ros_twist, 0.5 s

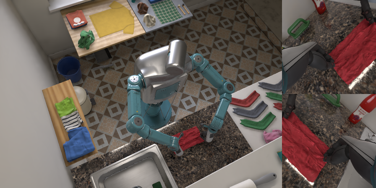R 539 -112 954, -39 12 -91, 91 17 -37, 0, tips 15 36 125, 21 47 125, 8 48 125. L 538 107 954, -38 -11 -92, -92 18 36, 0, tips 16 -36 125, 21 -49 125, 6 -47 125. Base. Camera 661 -498 2539, -36 18 -92, 40 92 3

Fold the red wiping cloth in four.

right_twist: {linear: {x: -0.031, y: 0.001, z: -0.038}, angular: {x: 0.01, y: -0.07, z: -0.02}}
right_gripper: {position: 0.000}
right_thumb: {thumb_x: 0.000, thumb_y: 0.000, thumb_z: 0.000}
right_index: {index_x: 0.000, index_y: 0.000, index_z: 0.000}
right_middle: {middle_x: 0.000, middle_y: 0.000, middle_z: 0.000}
left_twist: {linear: {x: -0.029, y: 0.000, z: -0.037}, angular: {x: -0.01, y: -0.05, z: 0.00}}
left_gripper: {position: 0.000}
left_thumb: {thumb_x: 0.000, thumb_y: 0.000, thumb_z: 0.000}
left_index: {index_x: 0.000, index_y: 0.000, index_z: 0.000}
left_middle: {middle_x: 0.000, middle_y: 0.000, middle_z: 0.000}
cmd_vel: {linear: {x: 0.000, y: 0.000}, angular: {z: 0.000}}
